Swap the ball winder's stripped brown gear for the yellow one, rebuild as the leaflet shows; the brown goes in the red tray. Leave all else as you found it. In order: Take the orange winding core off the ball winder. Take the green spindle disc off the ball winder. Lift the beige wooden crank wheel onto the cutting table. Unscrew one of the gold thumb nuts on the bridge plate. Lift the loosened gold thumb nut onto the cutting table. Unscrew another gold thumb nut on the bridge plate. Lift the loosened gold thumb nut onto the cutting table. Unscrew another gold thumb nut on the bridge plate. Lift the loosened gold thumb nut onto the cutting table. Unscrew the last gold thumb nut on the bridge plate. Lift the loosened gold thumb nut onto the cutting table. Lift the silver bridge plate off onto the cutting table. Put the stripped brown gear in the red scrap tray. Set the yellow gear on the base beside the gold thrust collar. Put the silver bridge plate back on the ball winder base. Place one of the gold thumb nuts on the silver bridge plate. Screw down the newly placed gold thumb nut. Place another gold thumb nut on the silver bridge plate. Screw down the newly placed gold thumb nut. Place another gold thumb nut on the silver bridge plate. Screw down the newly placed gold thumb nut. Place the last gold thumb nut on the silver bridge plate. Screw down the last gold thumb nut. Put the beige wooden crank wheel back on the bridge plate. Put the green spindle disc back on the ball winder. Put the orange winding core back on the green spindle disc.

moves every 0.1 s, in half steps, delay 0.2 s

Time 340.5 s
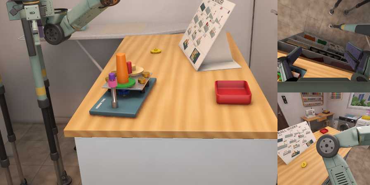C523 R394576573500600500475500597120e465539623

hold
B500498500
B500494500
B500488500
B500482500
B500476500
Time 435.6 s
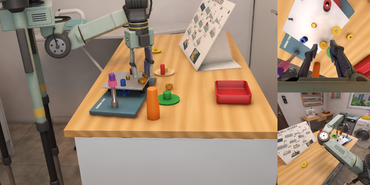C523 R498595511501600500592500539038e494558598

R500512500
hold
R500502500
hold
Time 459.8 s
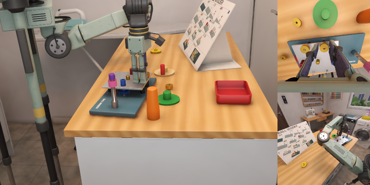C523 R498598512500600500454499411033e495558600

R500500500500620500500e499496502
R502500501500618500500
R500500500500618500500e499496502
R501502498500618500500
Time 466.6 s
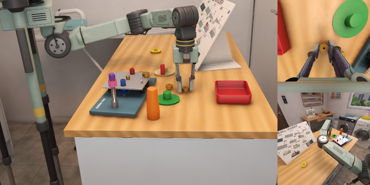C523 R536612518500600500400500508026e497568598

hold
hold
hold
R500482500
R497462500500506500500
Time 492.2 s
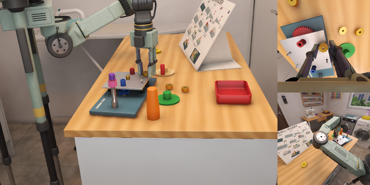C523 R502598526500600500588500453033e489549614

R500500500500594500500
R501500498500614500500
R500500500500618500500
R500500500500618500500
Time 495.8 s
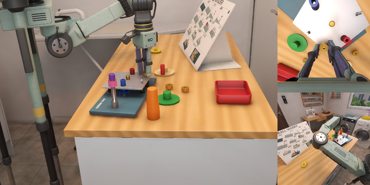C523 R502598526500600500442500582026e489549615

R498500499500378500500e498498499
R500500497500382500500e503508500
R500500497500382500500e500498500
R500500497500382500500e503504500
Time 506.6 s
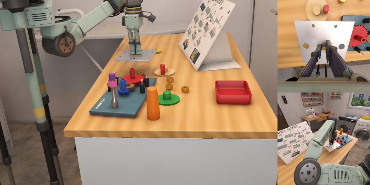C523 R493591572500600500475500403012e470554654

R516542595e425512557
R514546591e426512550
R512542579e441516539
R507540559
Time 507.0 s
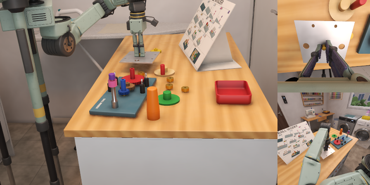C523 R497600593500600500475500403012e454558668

R504534532
R502526510
R502516501
R500508500
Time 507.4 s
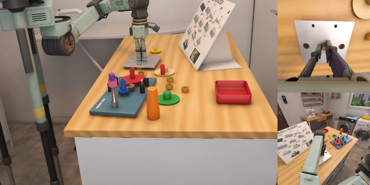C523 R498609603500600500475500403012e445563674

R500502500
R500502500500500500514
hold
hold
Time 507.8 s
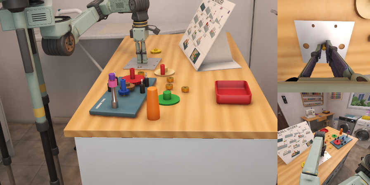C523 R499611603500600500475500403012e445564675

hold
hold
hold
R498482499
R498462496500502500506
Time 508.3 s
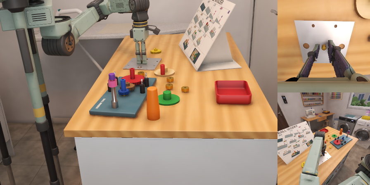C523 R498611603500600500475500403026e445564675

R497448473500516500500
R492444448500534500500
R488456421502544501500
R484472405500548503500
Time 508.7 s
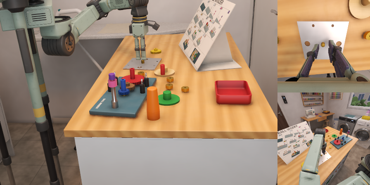C523 R498604601501600500471500404032e446561673

R484480396499548502500
R483480393500550500500
R483478393500550500500
R483478393500550500500
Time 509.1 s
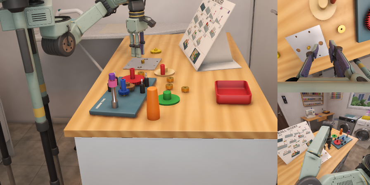C523 R495597582500600500440500420032e460556663

R484480396497550500500
R482480395497550500500
R482480398499548502500e558494408
R482480398500548500500e552496402
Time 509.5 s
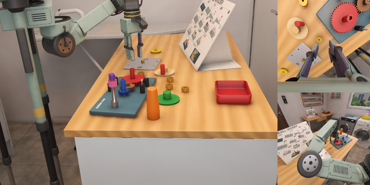C523 R491592559500600501415500448032e475551645

R483480393498550499500
R484484396498550499500
R484504399497550500500
R486532412499548502500
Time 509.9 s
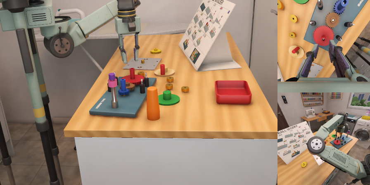C523 R487588537500600501402500481032e486549624

R493560449500542500500
R497572482498534499500
R500560500497520500500
R502538501
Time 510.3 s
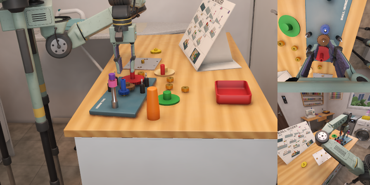C523 R484593519500600501401499517032e492553606

R502522501
R502512501
hold
R500502500
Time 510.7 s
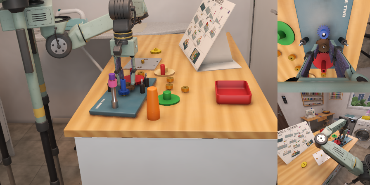C523 R484603519500600500403499526032e494558607

hold
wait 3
R499502502498500499477
hold
R500502500500500500500
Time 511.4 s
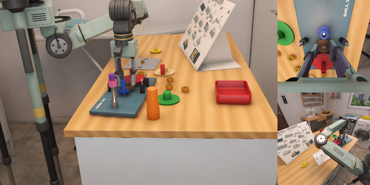C523 R484604519500600500403500525032e494559608

hold
hold
hold
hold
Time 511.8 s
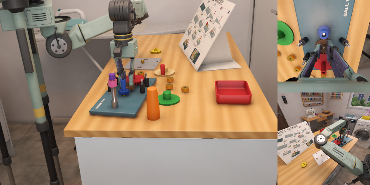C523 R484604519500600500403500525016e494559608

R500500500500500500493
R500498500
R500490500
R500480500
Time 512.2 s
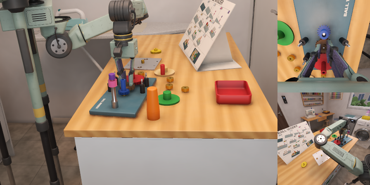C523 R484604519500600500403500525015e494559608

R500470500
R500462500
R500444500
R504426501
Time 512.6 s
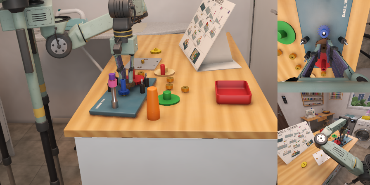C523 R484600519500600500403500525015e493557608

R535430509
R568450519
R594478525
R601500526
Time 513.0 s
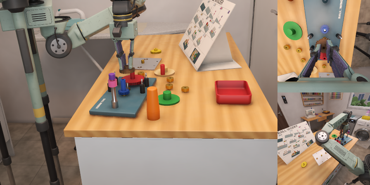C523 R487587520500600500403500526015e491551607

R606510527
R606512527
R606512527e502504501
R604512529e498492496
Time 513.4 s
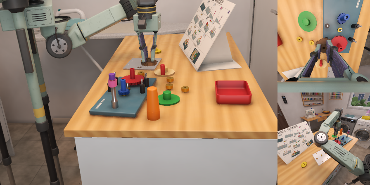C523 R508584525499600500403499525015e492553609

R603512528e501494490
R604512526
R598512524
R582510521
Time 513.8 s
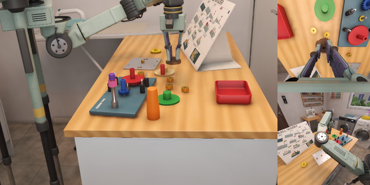C523 R530587531499600500403499525015e492553608

R561506515
R539504510
R520504504
R511502502
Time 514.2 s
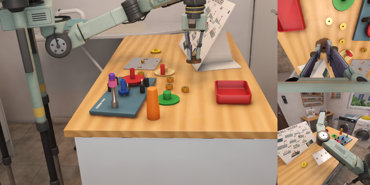C523 R547588536499600500403499525015e493555602

R507502501
hold
hold
hold
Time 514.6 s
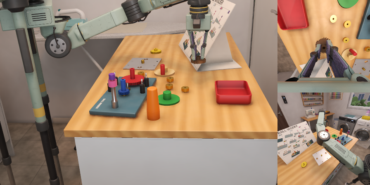C523 R551589536500600500403500525015e493555601

B500498500
B501493500
B501486500
R501500498 B502478500
B503471500
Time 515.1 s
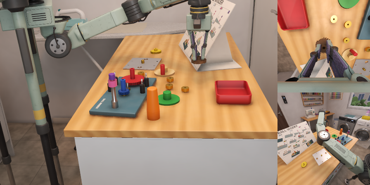C523 R551589535500600500403500525015e494555600

B503466500
B503463499
B504461499
B504460500
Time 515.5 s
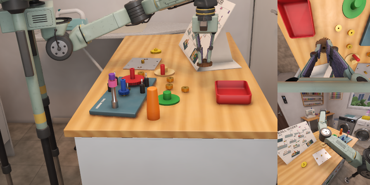C523 R555589524500600500403500525015e498555589

B504462500
B503465500
B503470500
B502476500
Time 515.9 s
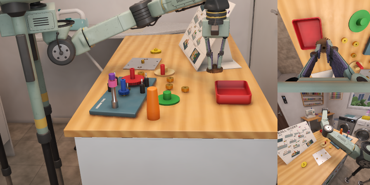C523 R561589508500600500403500525015e503555573

B501483500
B501491500
hold
hold
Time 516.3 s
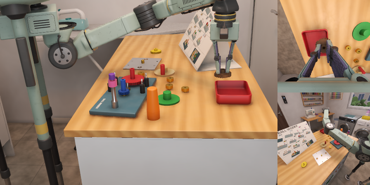C523 R564589498500600500403500526015e507555562

hold
hold
hold
hold
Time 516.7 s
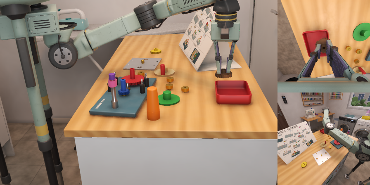C523 R564589497500600500403500525015e507555562

R512510505
R525524511
R541544520
R547558522
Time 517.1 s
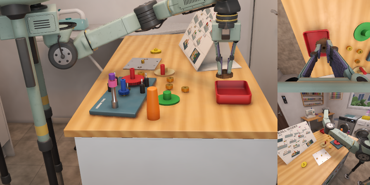C523 R566590498500600500403500525015e507555562

R534564513
R513564503
R500546500
R499530502
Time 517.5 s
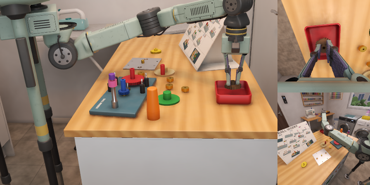C523 R574603501500600500403500525015e509561561

R500516500
R500508500
R500504500
R499502502500500500517
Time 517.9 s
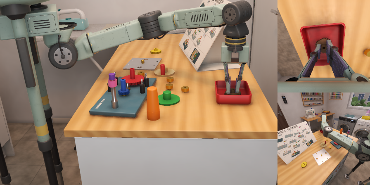C523 R574609501500600500403500525015e510565563

hold
R500500500
hold
hold
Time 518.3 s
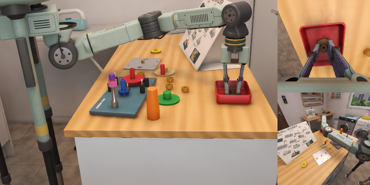C523 R574609501500600500403500525026e510565564

hold
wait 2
R500482500
R499464502
R493444515
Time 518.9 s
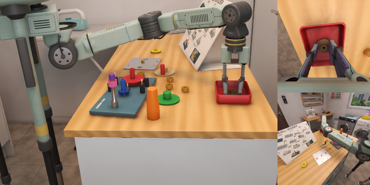C523 R574609501500600500403500526032e510565563

R486438535
R477454564
R468478586
R464490598
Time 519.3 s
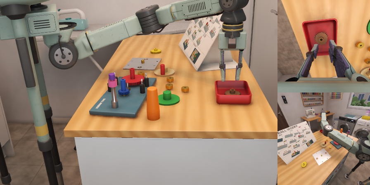C523 R572597506501600500403501526032e509560565

R461492598
R461492595
R462494597
R462494599
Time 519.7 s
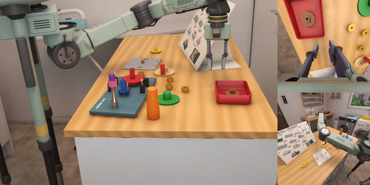C523 R564594527501600500403501526032e503558586

R462494599e444482578
R462494599e439478574
R461492598
R462492597
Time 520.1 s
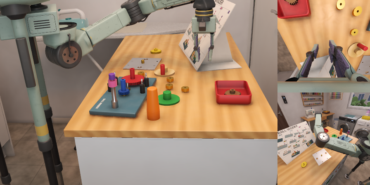C523 R556593548501600500403501526032e493556605

R462494599
R462494597
R462494594
R462492597e431490544
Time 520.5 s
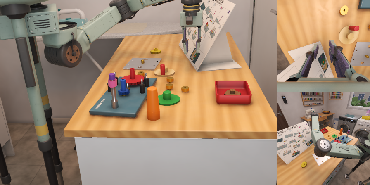C523 R548591569501600499403501525032e479556619

R462492597e426476537
R466492589e436484529
R468494580
R476496561
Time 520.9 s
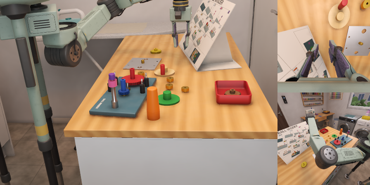C523 R540590589501600500403501526032e465554629

R483496541
R492498519
hold
hold
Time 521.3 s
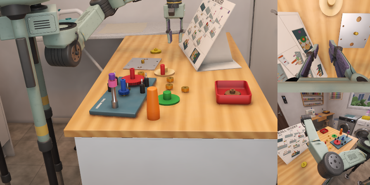C523 R535589601500600500403500526032e456554634

hold
B500502500
B499508500
R502500501 B498515500
B498523500
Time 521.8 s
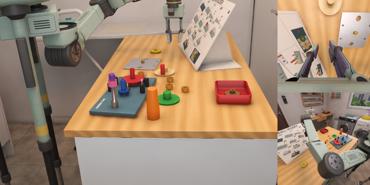C523 R535589601500600500403500526032e455554634

B497529500
B497534500
B496538500
B496539500
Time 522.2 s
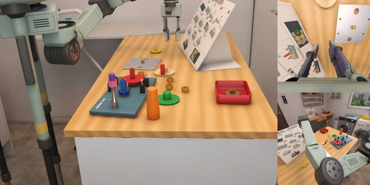C523 R532589610500600500403500526032e452554643

B496539500
B496536501
B497533501
B497527500
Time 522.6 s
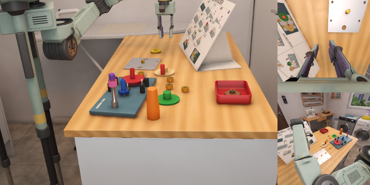C523 R527589625500600500403500525032e447554658

B498520500
B498514500
hold
hold
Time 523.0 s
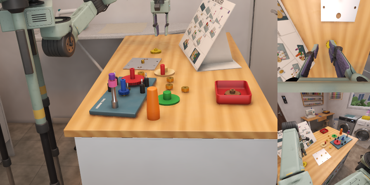C523 R522589637500600500403500525032e442554670

hold
hold
hold
hold
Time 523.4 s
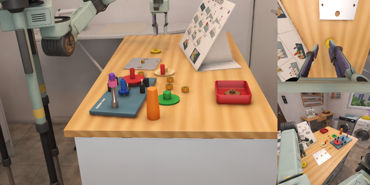C523 R522589638500600500403500525032e442554671

hold
R493516508500500500520
R487536518
R481554528
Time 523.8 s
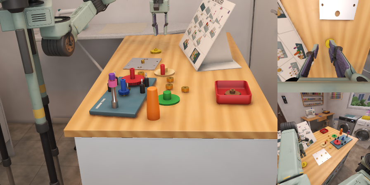C523 R522589638500600500403500525032e442554671

R477562533
R480554530
R486536520e477504509
R494520510e482482500
